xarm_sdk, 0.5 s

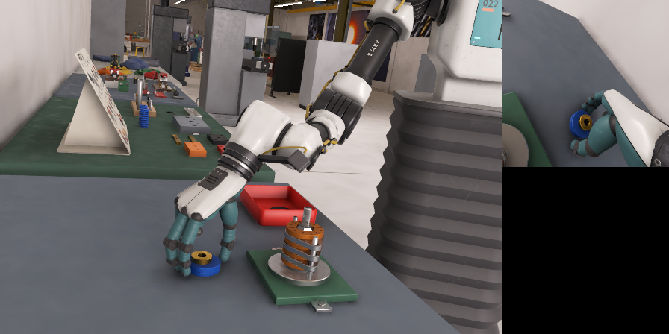R 539 -457 16, 0 -1 -100, 81 -58 0, 63, tips 15 7 125, 24 85 125, 6 86 126, -10 40 66, -21 39 59. Base. Camera 1173 -292 333, -95 -17 -25, -20 97 11
arm.set_servo_cartesian([539.3, -457.4, 15.7, 179.8, 0.5, 54.6])
arm.set_gripper_position(560)
arm.move_thumb(15.5, 7.4, 124.5)
arm.move_index(24.1, 85.4, 125.4)
arm.move_middle(6.4, 85.8, 125.8)
arm.move_ring(-9.9, 40.2, 65.9)
arm.move_little(-21.2, 38.8, 59.5)
base.move(0.0, 0.0, 0.0)

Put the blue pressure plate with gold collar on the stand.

arm.set_servo_cartesian([539.3, -457.6, 15.8, 179.8, 0.5, 54.6])
arm.set_gripper_position(416)
arm.move_thumb(14.5, 15.0, 124.5)
arm.move_index(24.1, 75.9, 125.4)
arm.move_middle(6.3, 75.3, 125.8)
arm.move_ring(-9.9, 40.1, 65.5)
arm.move_little(-20.5, 39.0, 58.7)
